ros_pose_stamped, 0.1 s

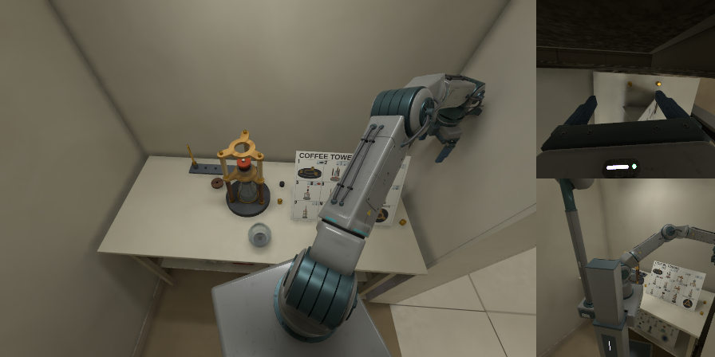R 356 -628 291, -4 -13 -99, -97 26 0, 106. Base. Head -19 52. Camera -5 124 861, 58 -20 -79, -33 -94 0
pose: {position: {x: 0.3562, y: -0.6285, z: 0.2910}, orientation: {x: 0.608, y: -0.791, z: 0.041, w: 0.056}}
gripper: {position: 0.1060}
base: {forward: 0.0000, left: 0.0000, turn_left: 0.000}
head: {pan: -0.338, tilt: 0.903}

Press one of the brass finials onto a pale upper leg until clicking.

pose: {position: {x: 0.3543, y: -0.6312, z: 0.2660}, orientation: {x: 0.584, y: -0.809, z: 0.041, w: 0.051}}
